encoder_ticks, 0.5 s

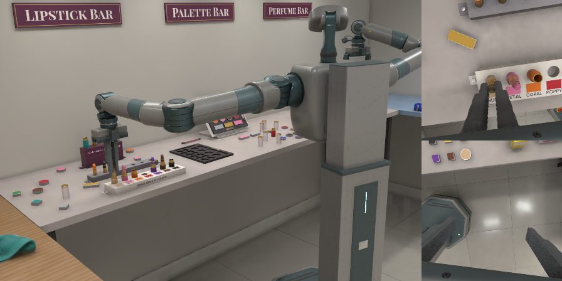R joints 161 80 -131 120 -65 110 -139, 381 -475 308, 0 0 -100, 0 -100 0, 128. L joints 107 104 -102 80 -94 94 -8, 304 825 86, 0 0 -100, 26 -97 0, 12. Torso joints 688. Base. Camera -1314 1193 622, 87 -42 -26, -45 -89 -3
3879,2955,558,3418,1304,3295,463,128,3265,3227,887,2961,974,3113,1957,12,688,0,0,2048

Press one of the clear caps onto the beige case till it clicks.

3879,2956,558,3418,1304,3296,463,128,3265,3228,891,2962,974,3117,1957,35,688,0,0,2048
